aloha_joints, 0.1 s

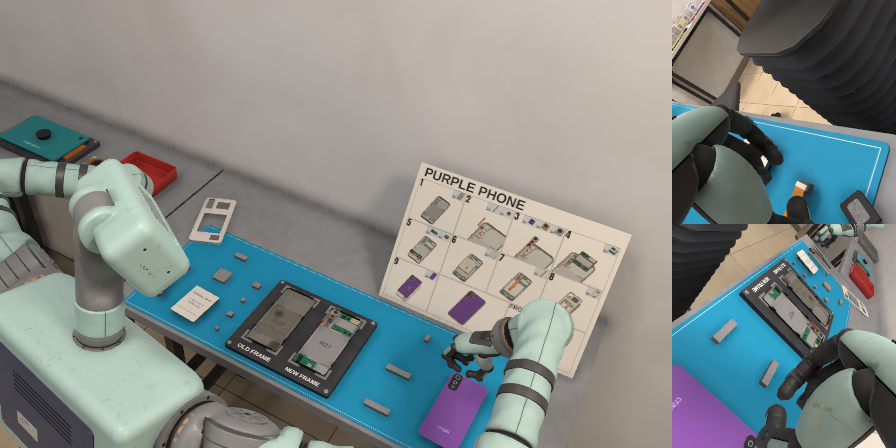R joints 59 75 -28 79 159 -120 -35, 508 -359 120, 0 0 -100, -13 99 0, 1, tips 15 29 91, 15 50 92, 6 36 62. L joints 31 94 -28 124 148 -81 -57, 341 281 38, 0 -1 -100, 35 94 -1, 19, tips 14 -18 90, 14 -61 92, 5 -37 63. Torso joints 170. Base. Camera -193 -598 1053, 60 46 -66, 63 -77 4
[0.539, 1.639, -0.480, 2.162, 2.583, -1.407, -0.994, 0.23, 0.014, -0.018, 0.090, 0.014, -0.061, 0.092, 0.005, -0.037, 0.063, 1.033, 1.305, -0.495, 1.387, 2.767, -2.097, -0.617, 0.01, 0.015, 0.029, 0.091, 0.015, 0.050, 0.092, 0.006, 0.036, 0.062, 0.170, 0.000, 0.000, 0.000]

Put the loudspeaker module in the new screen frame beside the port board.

[0.455, 1.682, -0.463, 2.114, 2.616, -1.424, -1.130, 0.23, 0.014, -0.018, 0.090, 0.014, -0.062, 0.092, 0.005, -0.037, 0.063, 1.035, 1.304, -0.496, 1.385, 2.766, -2.098, -0.616, 0.02, 0.014, 0.029, 0.091, 0.015, 0.050, 0.092, 0.006, 0.037, 0.062, 0.170, 0.000, 0.000, 0.000]
